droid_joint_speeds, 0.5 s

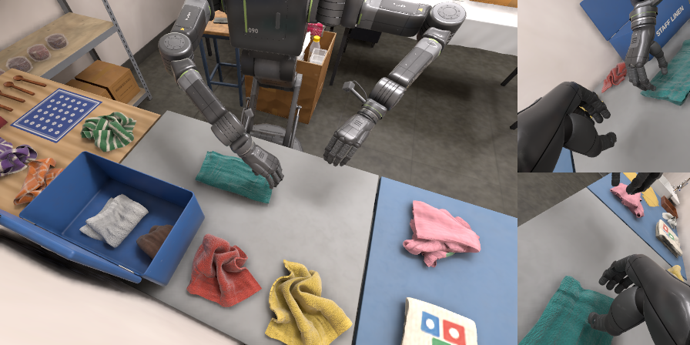R joints 86 0 -97 51 114 -50 -44, 552 123 843, 0 0 -100, 10 99 0, 46, tips 15 16 125, 21 77 125, 4 77 125, -13 78 122, -28 80 109. L joints 105 82 -114 113 90 -18 -4, 493 310 932, 32 -21 -93, -79 49 -38, 22, tips 15 -28 125, 20 -65 125, 4 -66 126, -13 -66 122, -28 -68 109. Torso joints 262. Base. Camera 969 207 1514, -53 -14 -84, -25 97 0

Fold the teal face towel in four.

[-0.16, -0.16, 0.07, -0.33, 0.00, -0.05, -0.25, 0.52, 0.000, 0.000, 0.000, 0.000, 0.000, 0.000, 0.000, 0.000, 0.000, 0.000, 0.000, 0.000, 0.000, 0.000, 0.000, 0.00, 0.00, 0.00, 0.00, -0.01, 0.00, 0.01, 0.76, 0.000, 0.000, 0.000, 0.000, 0.000, 0.000, 0.000, 0.000, 0.000, 0.000, 0.000, 0.000, 0.000, 0.000, 0.000, 0.000, 0.000, 0.000, 0.000]
